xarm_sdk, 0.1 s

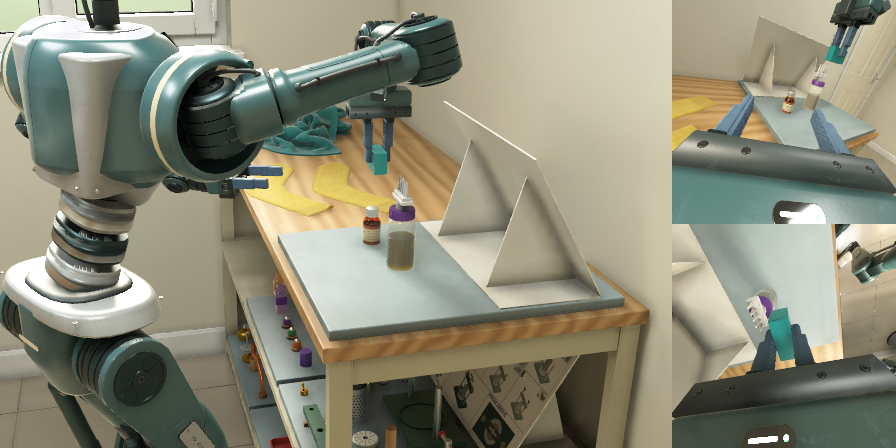R 478 -134 239, 0 -1 -100, -83 56 0, 22. L 474 166 125, 50 -86 7, -86 -50 1, 80. Base. Camera -643 -1168 692, 65 67 -36, 72 -70 1
right.set_servo_cartesian([477.7, -134.1, 238.9, -179.7, -0.2, -124.3])
right.set_gripper_position(169)
left.set_servo_cartesian([473.7, 165.6, 125.4, 9.4, -85.7, 110.8])
left.set_gripper_position(618)
base.move(0.0, 0.0, 0.0)

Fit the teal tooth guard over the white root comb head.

right.set_servo_cartesian([500.4, -165.3, 253.0, -179.9, -0.4, -122.1])
right.set_gripper_position(112)
left.set_servo_cartesian([473.8, 165.2, 125.2, 9.3, -85.7, 110.9])
base.move(0.0, -0.1, 0.0)
